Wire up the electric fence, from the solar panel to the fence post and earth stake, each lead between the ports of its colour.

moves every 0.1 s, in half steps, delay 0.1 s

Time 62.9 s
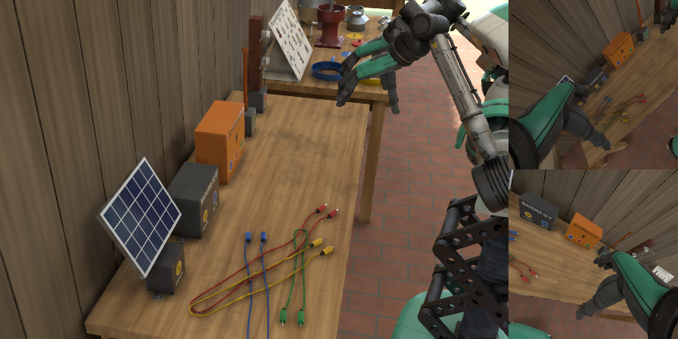C533 R580666611501600500411501545096t515488623i521606624m504606625r487607622l472604602e646633672 L568645537499600500589501454096t515512623i521394624m504394625r487393622l472396602e620653470

hold
Lm500502500
Li498500500m500519499r500511501l500502501
Li496500500m500544485r500542494l502524507
Li495500500m501556462r502564467l506554496
Lm502543456r503552448l507562468
Li498500500m502519468r502525453l504539454
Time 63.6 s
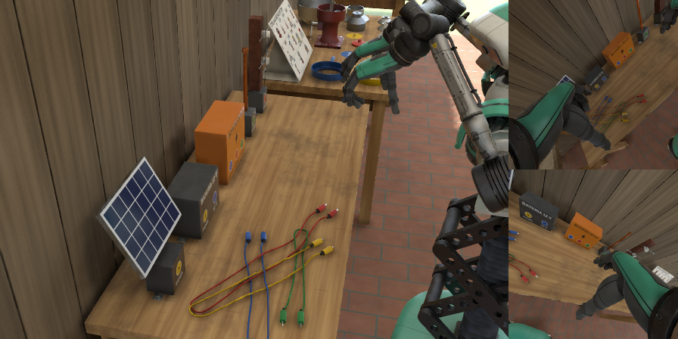C533 R580666611501600500411501545096t515488623i521606624m504606625r487607622l472604602e646633672 L568645537499600500589501454076t515512623i517395624m505447601r488448604l476435606e620653470

Lr501504475l502513462
Lm501501494l500499483
Li499501500m500500495r500500497l501500495
R506500511498502501500 L497512499502504499500t500494501i499506501l501500498e489520500
R514498527 L496528499503510497500t500489501i500511501e488536496
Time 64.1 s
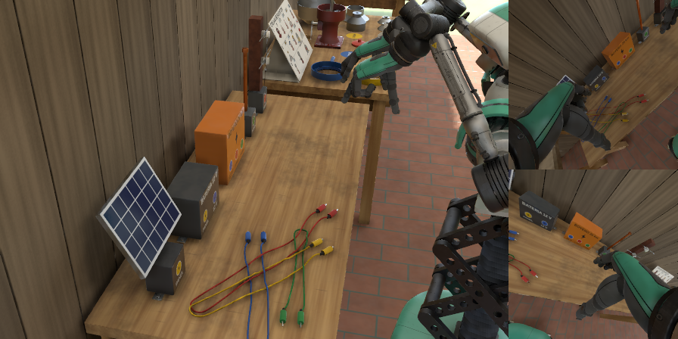C533 R580666611501600500411501545096t515488623i521606624m504606625r487607622l472604602e646633672 L568645537499600500589501454071t515512623i515396624m506457575r490460567l479461561e620653470

R519498540496504501500 L492542501507514495500t500488501i500514499l500500499e519526487
R526498554494506502500 L491558499509518495500t500489499i500513493e556506480
R534498564493508505500 L490570495511520494500t500490494i500513486
R540496577491510505500 L490584495514524491500t500488486i501512484
R544498588491510505500 L485598495513526489500t500489486i501508493
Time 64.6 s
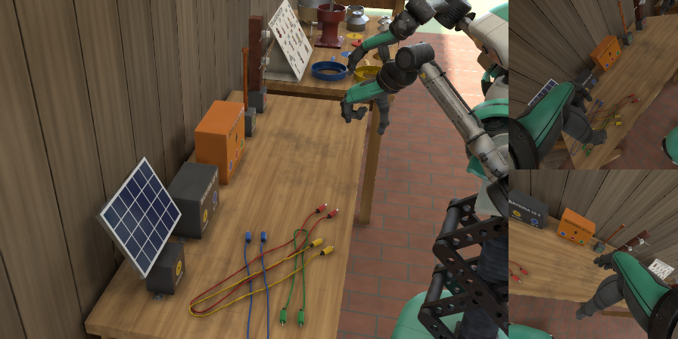C533 R587665625497600495413500550096t515488623i521606624m504606625r487607622l472604602e654636683 L565660536505600508581501441041t515494621i515418615m506456574r490460566l479461560e628658466

R547502596491510505500 L483608495512526487500t501498498i500495508
R548504598491512505500 L484610497510524488500t500506507
R550506597491512503500 L484610497511524490500t499507509i500492508
R550508597491512505500 L486608497509522490500t499504504i500496502
R550512597491510505500 L488608496507520491500
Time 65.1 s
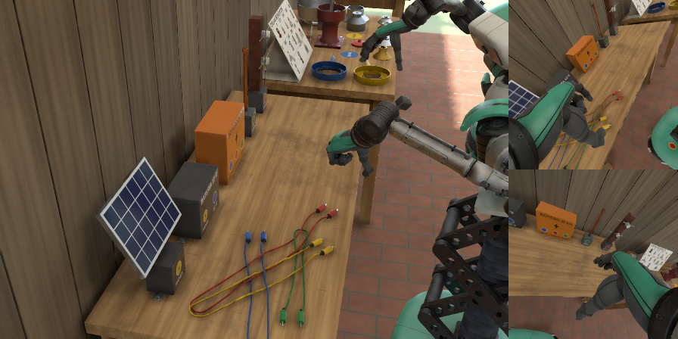C533 R600666650491599487419500559096t515488623i521606624m504606625r487607622l472604602e676646701 L561689535518597516565501424043t515493620i515414620m506456574r490460566l479461560e636660465

R550516597491510505500 L489608498507520489500
R547520596492512507500 L489608498507520489500t500501500
R547522596492512507500 L489608498505520492500
R549526595492512507500 L489600498505518492500
R549530595492512507500 L491590499504514492500
